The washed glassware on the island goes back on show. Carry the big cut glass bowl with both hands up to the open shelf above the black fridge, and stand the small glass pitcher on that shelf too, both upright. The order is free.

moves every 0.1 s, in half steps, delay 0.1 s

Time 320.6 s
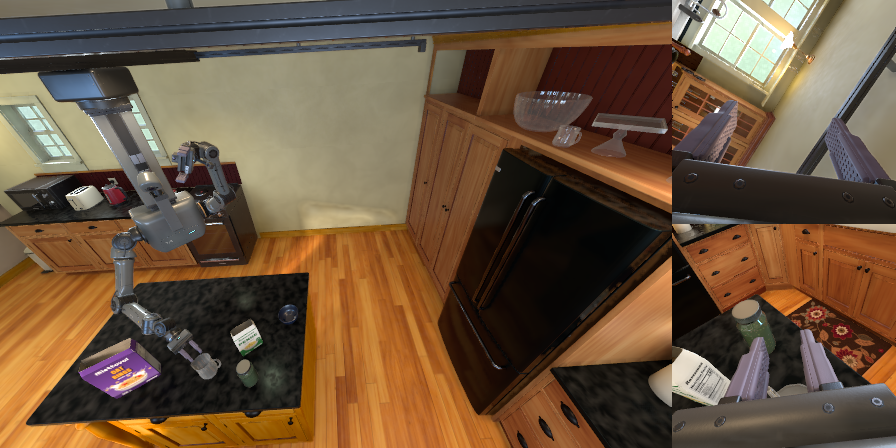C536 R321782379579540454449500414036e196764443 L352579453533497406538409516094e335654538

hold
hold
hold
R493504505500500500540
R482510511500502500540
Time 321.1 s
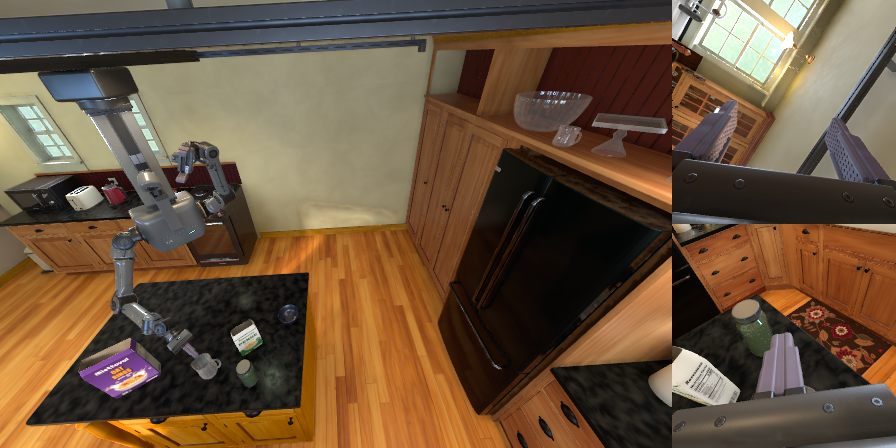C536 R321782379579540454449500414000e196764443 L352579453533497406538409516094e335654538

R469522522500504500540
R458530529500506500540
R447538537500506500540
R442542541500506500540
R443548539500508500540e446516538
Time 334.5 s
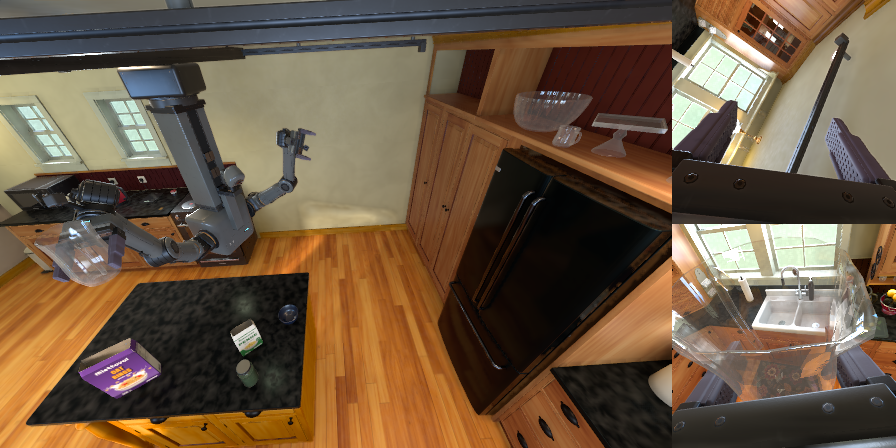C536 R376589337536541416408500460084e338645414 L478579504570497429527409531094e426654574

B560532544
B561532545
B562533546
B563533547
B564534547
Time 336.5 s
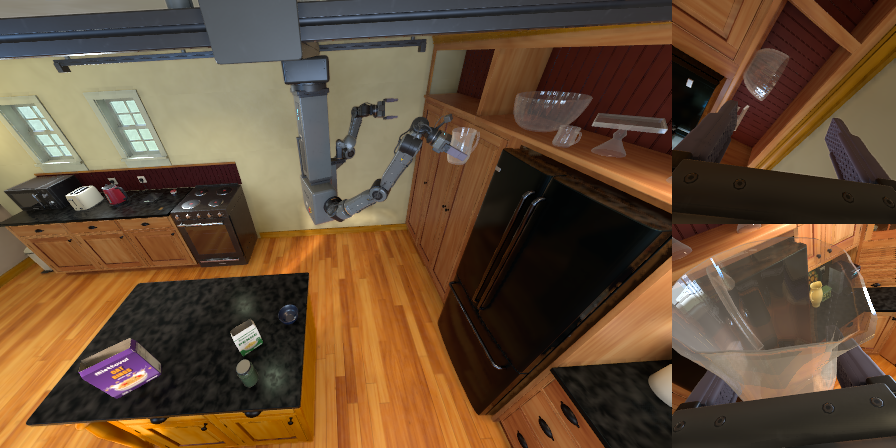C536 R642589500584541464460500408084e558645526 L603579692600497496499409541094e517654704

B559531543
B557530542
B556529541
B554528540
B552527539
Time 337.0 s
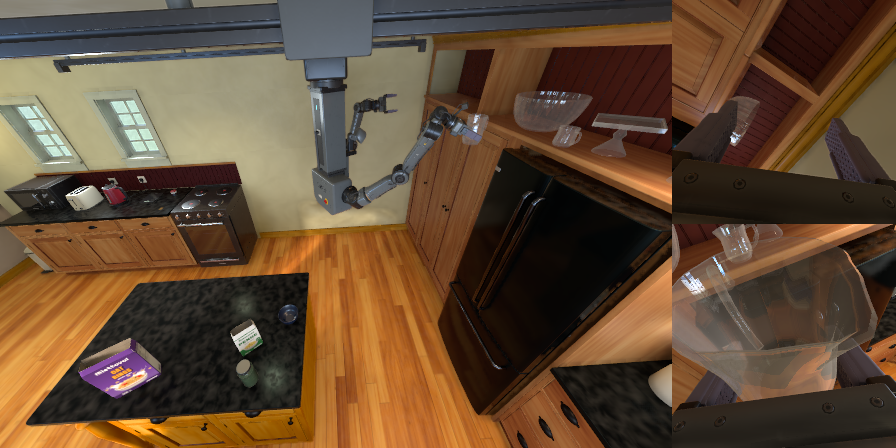C536 R676589553588541476474500404084e592645571 L610579737599497510493409540094e523654740

B550527537
B548525535
B546524534
B545523533
B542521531
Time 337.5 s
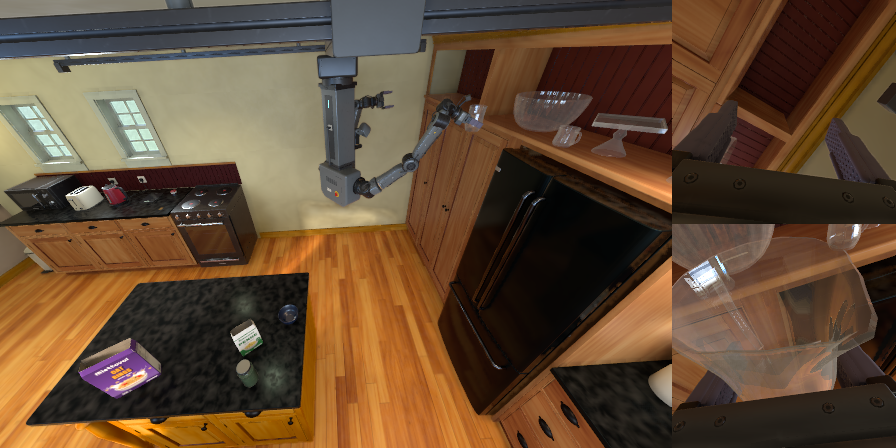C536 R700589606591541489487500401084e615645612 L609579779597497524487409539094e523654770

B540520529
B537519527
B534517525
B532516523
B529515521
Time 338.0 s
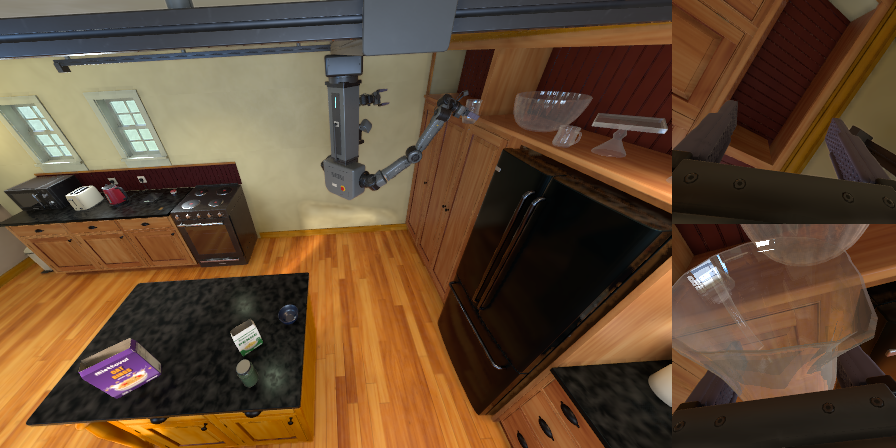C536 R714589647591541498498500400084e628645645 L605579810594497534483409537094e521654793

B527513519
B524512517
B521510515
B518509513
B515507511
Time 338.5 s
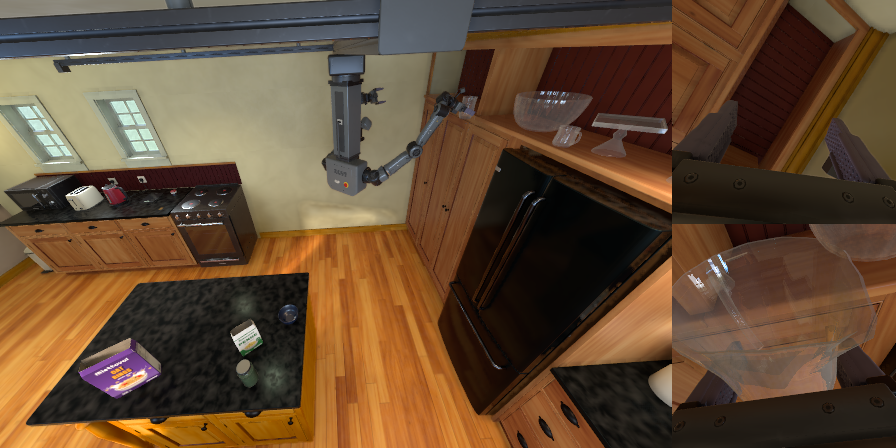C536 R720589676591541504504500400084e635645667 L601579831592497540481409536094e518654807

B512506509
B509504507
B506503505
hold
hold
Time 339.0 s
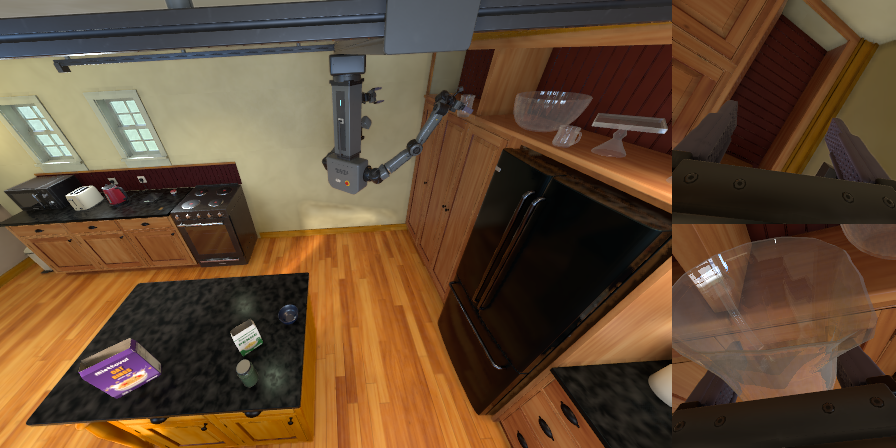C536 R722589684591541506506500400084e637645674 L600579837591497542480409536094e517654812

hold
hold
hold
B502497500
B508490500
B516480500
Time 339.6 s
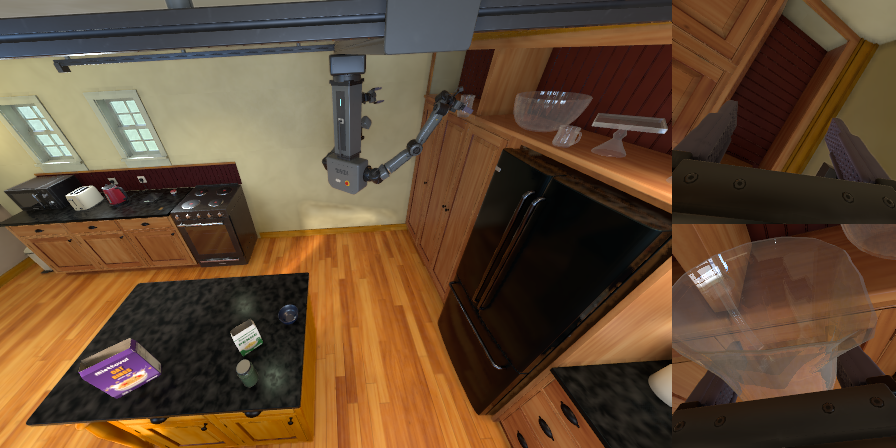C536 R723589684591541506506500400084e639645674 L601579836591497542480409536094e519654811

B524471500
B530464500
B535458500
B538453500
B540452499
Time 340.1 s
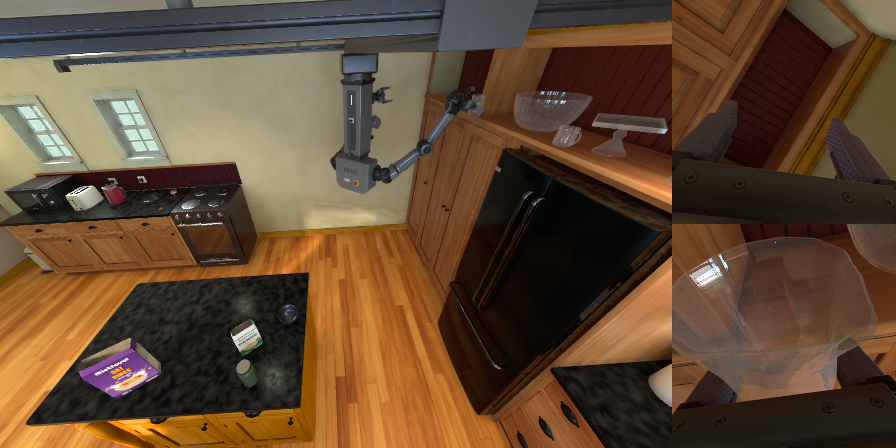C536 R751589684591541506506500400084e666645674 L629579837591497542480409536094e546654812

B539452499
B537455500
B533460500
B528466500
B521474500
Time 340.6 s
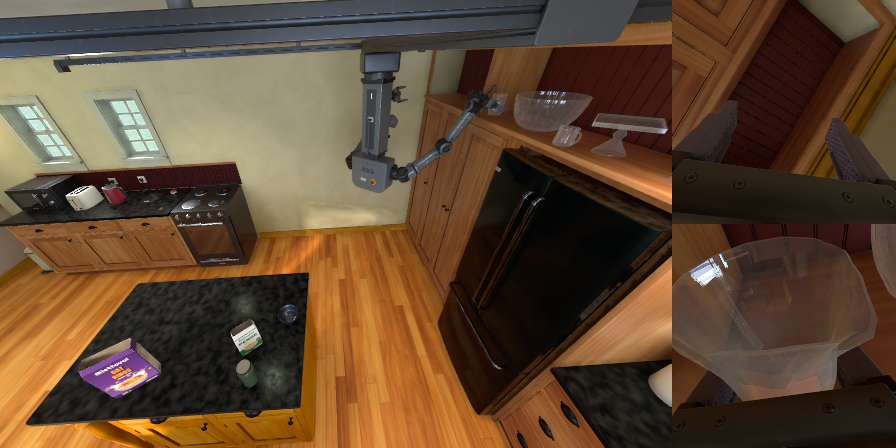C536 R779589684591541506506500400084e696645674 L658579837591497542480409536094e577654812

B514483500
B506492500
hold
hold
hold
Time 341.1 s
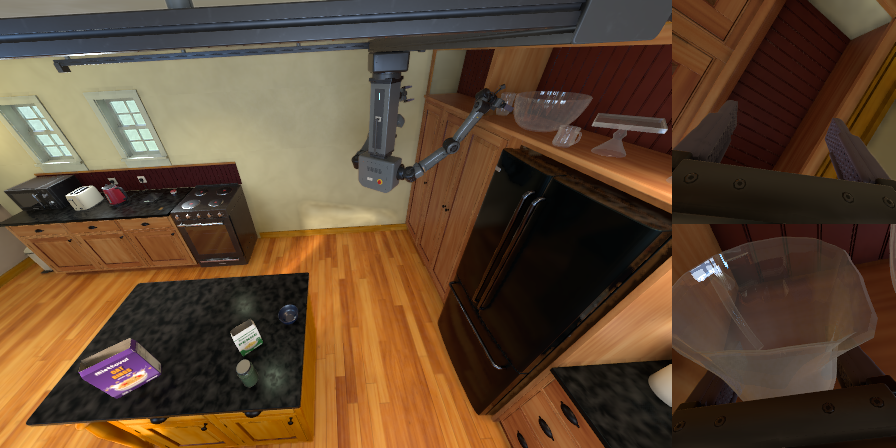C536 R787589684591541506506500400084e702645674 L666579837591497542480409536094e583654812

hold
hold
R500500500
R500506500
R500510500
R500510500
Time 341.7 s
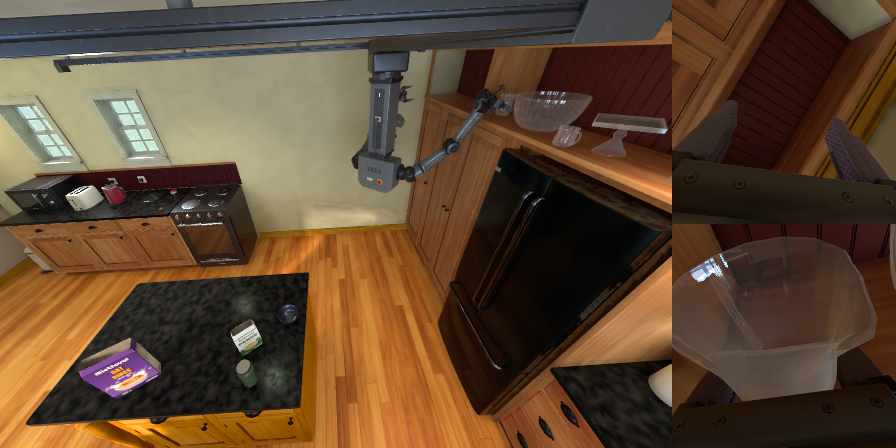C536 R787591684591541506506500400084e703647675 L666579837591497542480409536094e583654812

R498510499
R500512500
R500510500
R500510500
R500510500
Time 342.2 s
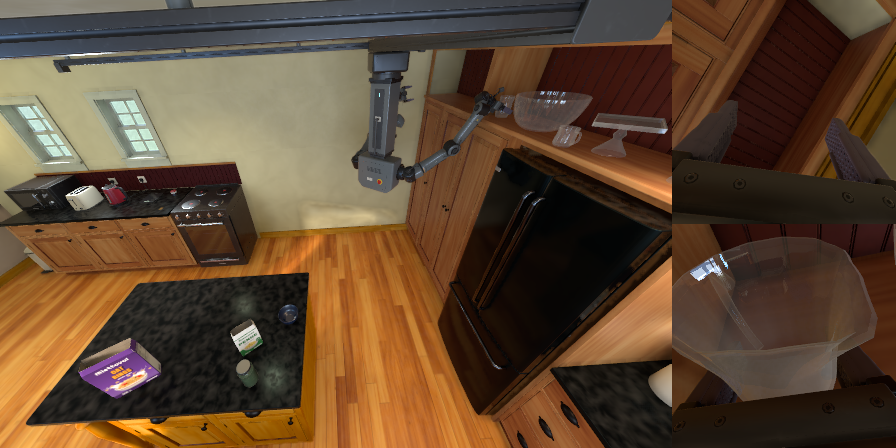C536 R787594684591541506506500400084e706650676 L666579837591497542480409536094e583654812

R500512500
R500510500
R500510500
R500510500
R500512500
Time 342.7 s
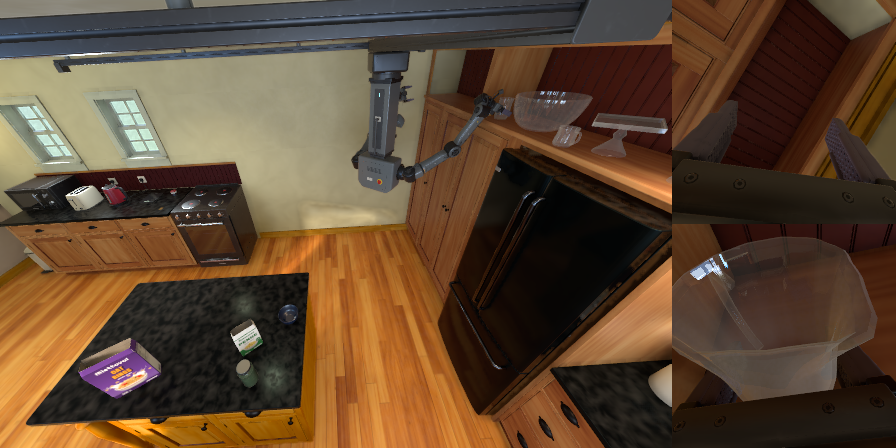C536 R787596684591540506506500400084e708653677 L666579837591497542480409536094e583654812

R500500500
hold
hold
hold
hold
hold
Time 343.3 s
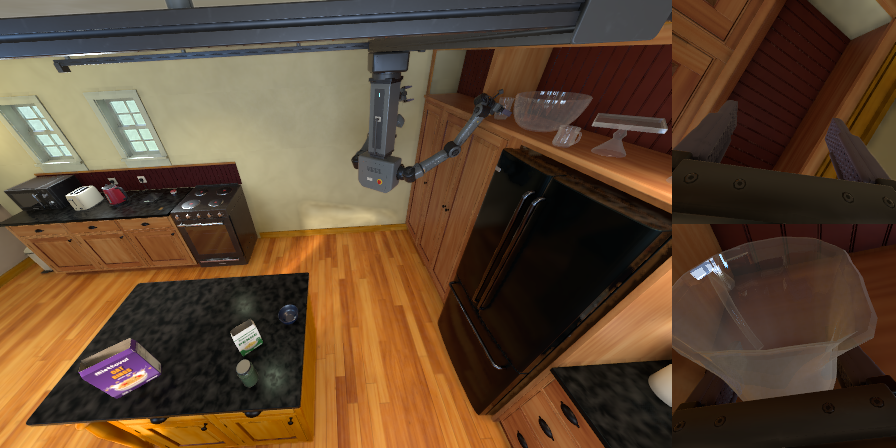C536 R787596684591541506506500400084e707653677 L666579837591497542480409536094e583654812

R500500500500500500510
hold
hold
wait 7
R497500500
R493500500
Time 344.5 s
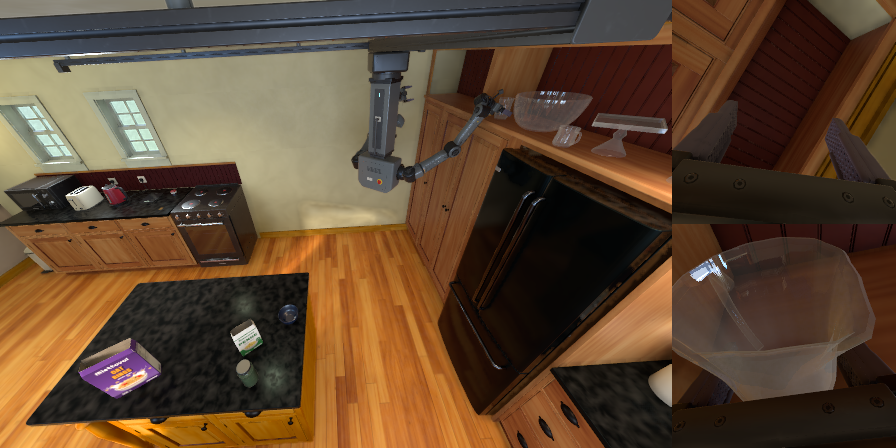C536 R787596684591541506506500400094e708653677 L666579837591497542480409536094e583654812

R488498499
R477496498
R464494499
R457494499
R451492497501500498500
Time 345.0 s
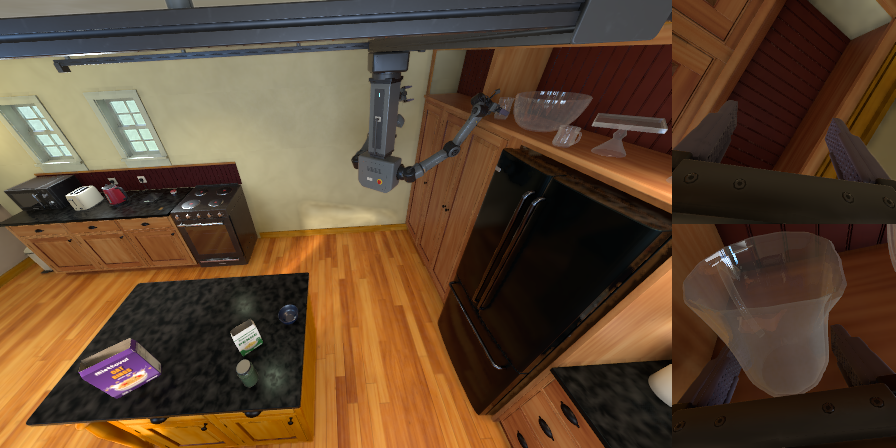C536 R779595683591540506506500400094e708653681 L666579837591497542480409536094e583654812

R447488495502500494500e514530532
R443484494500500490500e524548522
R439482496500500483500e522546513
R438476498501500474500
R438474498502502470500
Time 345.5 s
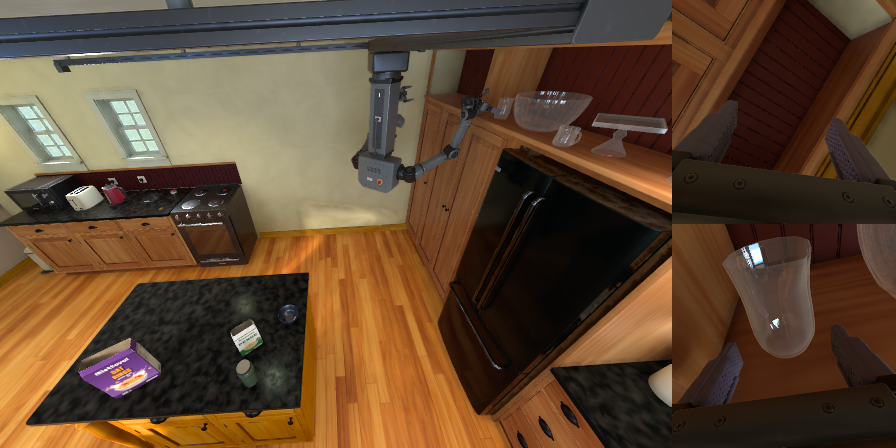C536 R763590682596527507507500400094e712663688 L666579837591497542480409536094e583654812

R439472496500502468500
R446474496501500471500
R455478495502500477500
R468484497501500484500
R480490501501500488500
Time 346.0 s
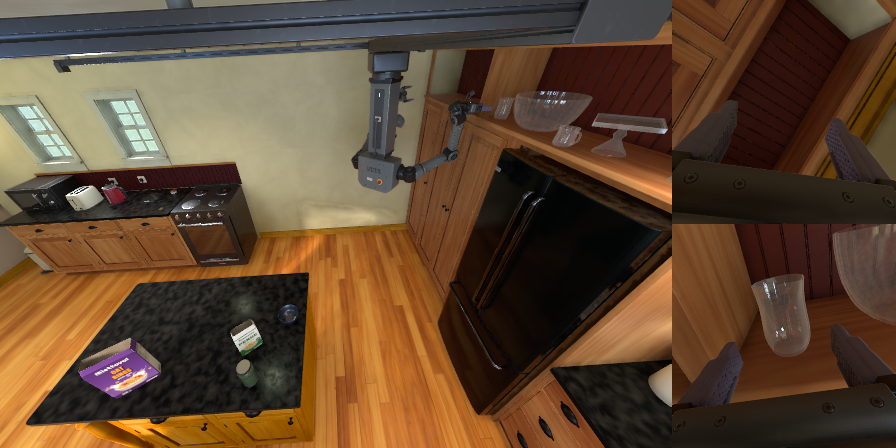C536 R749584681600503506506500400094e713667692 L666579837591497542480409536094e583654812

R490496500
hold
hold
hold
hold
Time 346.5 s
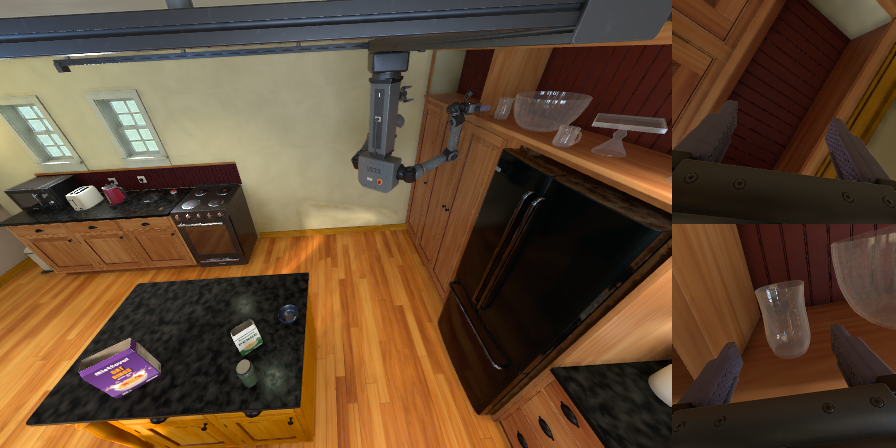C536 R748583681600500506506500400094e713667692 L666579837591497542480409536094e583654812

hold
hold
hold
hold
hold
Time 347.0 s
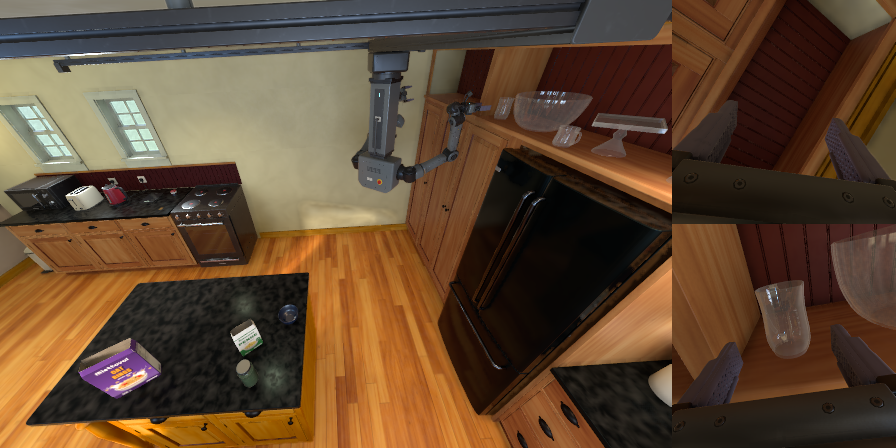C536 R748583681600500506506500400094e713667692 L666579837591497542480409536094e583654812

done
